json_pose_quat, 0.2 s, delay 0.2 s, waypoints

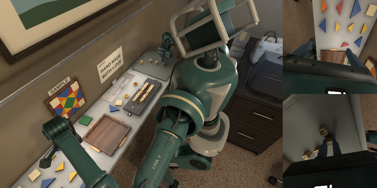R 360 -401 28, 1 0 -100, -97 24 -1, 17. L 335 484 164, 1 0 -100, 99 -16 1, 110. Base. Camera -19 585 802, 35 -59 -73, -87 -50 -1
{"right": {"position": [0.360, -0.401, 0.028], "rotation": [0.001, -0.616, 0.788, -0.003], "gripper": 0.017}, "left": {"position": [0.335, 0.484, 0.164], "rotation": [0.002, 0.762, 0.648, 0.004], "gripper": 0.110}, "base": [0.000, 0.000, 0.000]}

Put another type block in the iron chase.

{"right": {"position": [0.360, -0.401, 0.058], "rotation": [0.001, -0.620, 0.785, -0.004], "gripper": 0.009}, "left": {"position": [0.335, 0.484, 0.163], "rotation": [0.003, 0.763, 0.646, 0.003]}, "base": [-0.001, 0.000, 0.000]}
